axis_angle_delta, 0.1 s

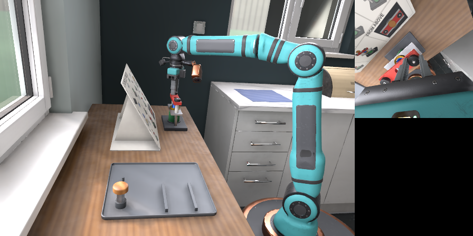R 580 -417 153, 0 0 -100, -48 -87 0, 27. Camera 784 800 473, -17 -92 -35, -98 16 8

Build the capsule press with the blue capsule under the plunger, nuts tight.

position: 0.1 0.0 0.0; rotation: 0.06 0.02 -1.00 0.5; gripper: 0.0
